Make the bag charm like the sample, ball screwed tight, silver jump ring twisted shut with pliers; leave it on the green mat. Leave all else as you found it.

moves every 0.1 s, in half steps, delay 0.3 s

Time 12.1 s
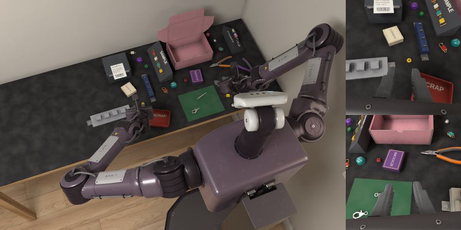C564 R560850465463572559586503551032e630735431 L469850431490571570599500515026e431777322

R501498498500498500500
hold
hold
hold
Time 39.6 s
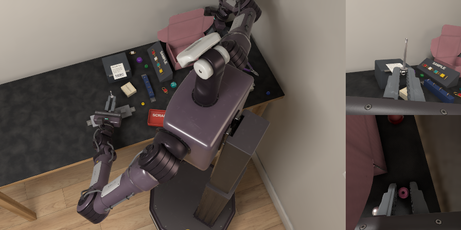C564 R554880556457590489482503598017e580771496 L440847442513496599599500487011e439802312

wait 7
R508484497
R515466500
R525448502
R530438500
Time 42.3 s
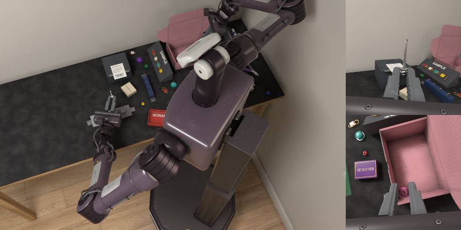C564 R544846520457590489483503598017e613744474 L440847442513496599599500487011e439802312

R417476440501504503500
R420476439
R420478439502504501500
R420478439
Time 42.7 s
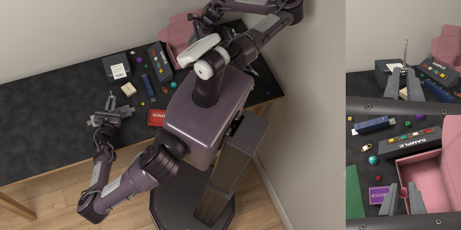C564 R523840506457590491484503599017e611747476 L440847442513496599599500487011e439802311

R420476439502504501500
R420478439502506501500
R420478439
R420478439502504501500
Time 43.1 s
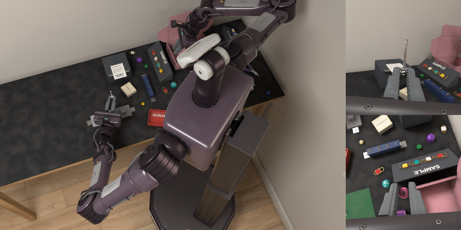C564 R507836495456590492486502599017e606750482 L440847442513496599599500487011e439802311

R420480437502506501500
R422484434500506500500e397524547
R423488432500508500500e387522540
R425492432500510500500e378522530
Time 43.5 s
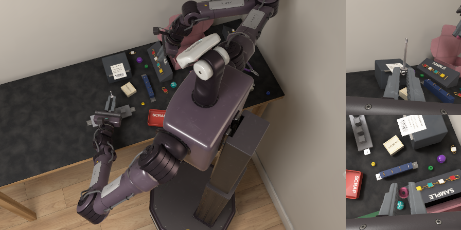C564 R487831480456590495490500600017e587757495 L440847442513496599599500487011e439802311

R425496431498512499500e375520522
R428496430497512501500
R433498434497512501500
R439498439500510500500
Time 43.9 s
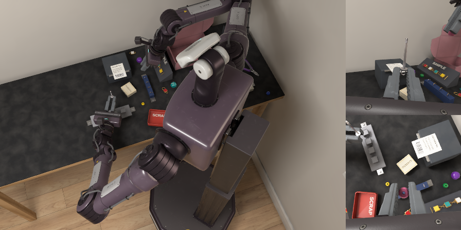C564 R469829465456590498497501600017e561762502 L440847442513496599599500487011e439802312

R446498444500508500500
R450498450497508501500
R457498458497508501500e429490478
R464498463500506500500e436476481
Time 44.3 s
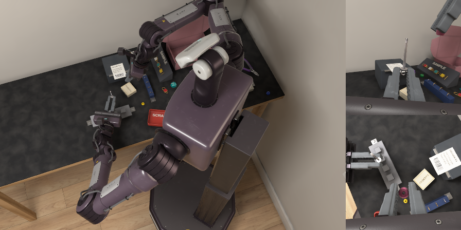C564 R456829453456590500505502600017e542764501 L440847442513496599599500487011e439802312

R471496470500504500500e450482480
R477498477500504500500e463484486
R489498486e478490490
Re493496497
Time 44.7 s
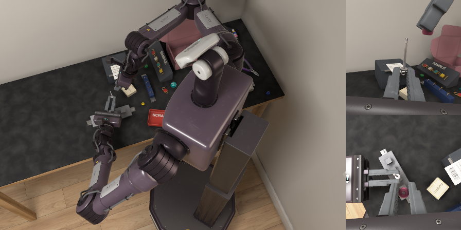C564 R445829443456590502510503599017e525762496 L440847442513496599599500487011e439802311

hold
hold
hold
hold
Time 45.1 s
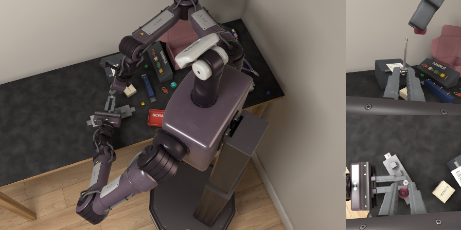C564 R442828440456590503512503599017e520760494 L440847442513496599599500487011e439802311

R502500501
R503500503
hold
hold
hold
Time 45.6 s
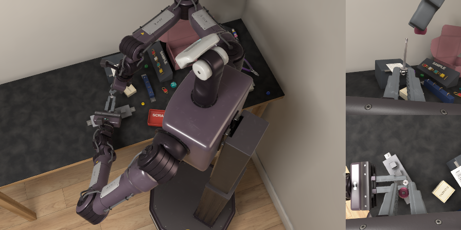C564 R442829440456590503512503599017e520760494 L440847442513496599599500487011e439802311

R496500498
R489500500
R487500501
R487502501
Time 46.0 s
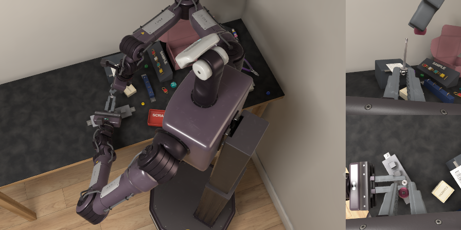C564 R442829441456590503512503599017e520760494 L440847442513496599599500487011e439802311

R489504500
R494506499
R498510499
R500514500
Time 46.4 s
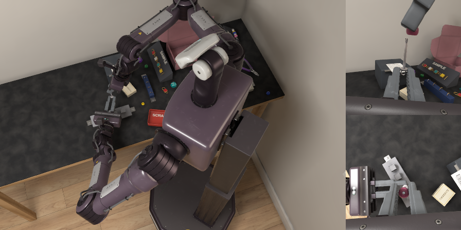C564 R439829441456590502512503599017e519760493 L440847442513496599599500487011e439802311

R503516499
R503514499
hold
hold
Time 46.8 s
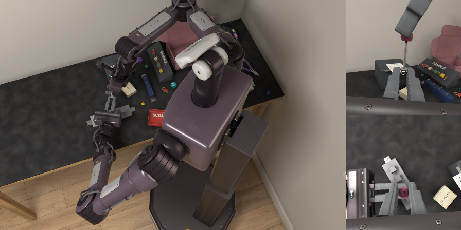C564 R437832441456590503512503599017e518761493 L440847442513496599599500487011e439802311

hold
R504498500500500500511
hold
hold
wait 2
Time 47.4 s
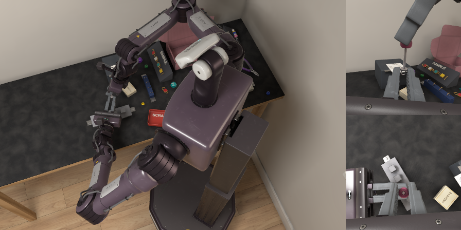C564 R438834441456590503512503599017e518763493 L440847442513496599599500487011e439802311

hold
hold
hold
B499500498
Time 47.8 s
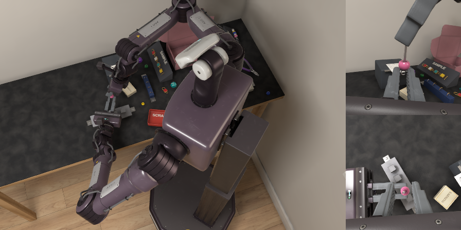C564 R438834441456590502512503599028e518763493 L440847442513496599599500487011e439802311

B497502491
B494504482
R503498499 B491505472
B488507464
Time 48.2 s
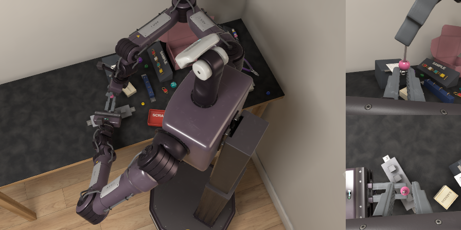C564 R438834441456590503513503599028e520763493 L440847442514496599599500486011e439802312

B485509455
B482511447
B480512441
B479513436
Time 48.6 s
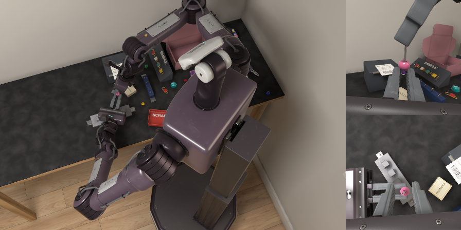C564 R447834446457590507522503597028e536762489 L450847446523496597597500477011e436802318

B478514430
B476515426
B475516424
B475516422
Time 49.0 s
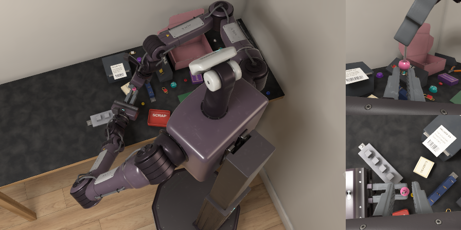C564 R465834451458590514538503593028e556763481 L467847451539496592592500461011e433802326

B475516421
B474516422
B475516423
B476516426
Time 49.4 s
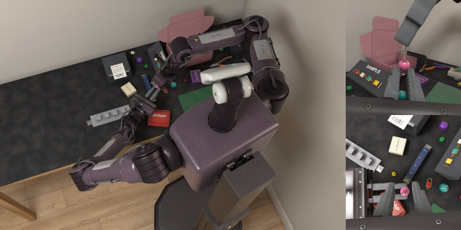C564 R494834455463590524561503579028e593763455 L496847454562496579579500438011e430802344

B477515430
B479513436
B482511442
B484510449
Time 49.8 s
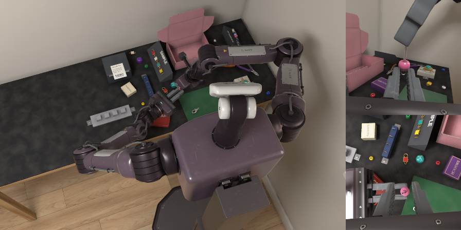C564 R520834451470590532578503563028e616763428 L522847450579496562562500421011e431802358

B485509457
B488507464
B491505473
B494503482
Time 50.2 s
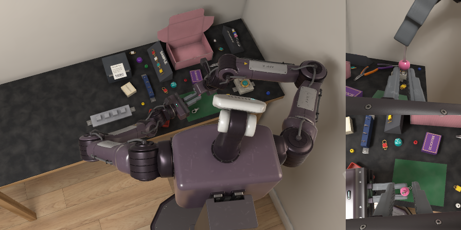C564 R536834445476590537587503550028e626763412 L538847443587496549549500413011e434802366

B497501492
hold
hold
hold
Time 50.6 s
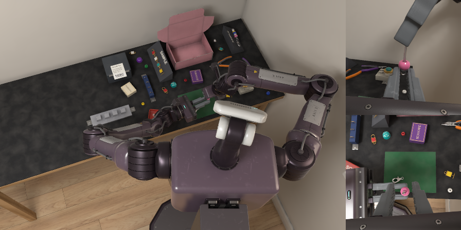C564 R545834440479590539591503542028e632763399 L547847438591496541541500409011e436802371

hold
R504480500500500500504
R510468511502502501500
R526494535504504500500
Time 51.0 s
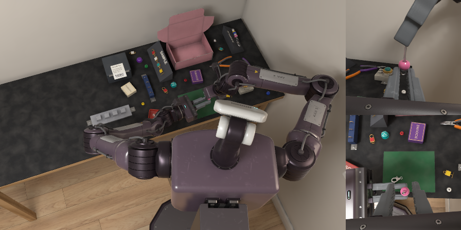C564 R545834440479590539591503542028e632763399 L547847439591496541541500409011e436802371

R544530558506506501500
R555546565508508501500
R555550563510508502500
R558556551513510501500
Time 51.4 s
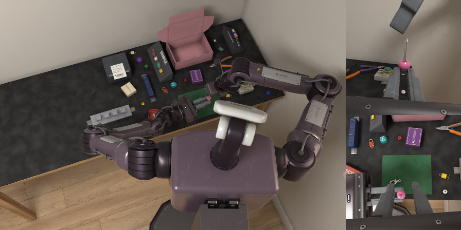C564 R548831444480589541591503540032e633761398 L547847438591496541541500409011e436802371

R560562537514512502500
R561566520515512505500
R559570504515512505500
R553566484514512502500e530524465
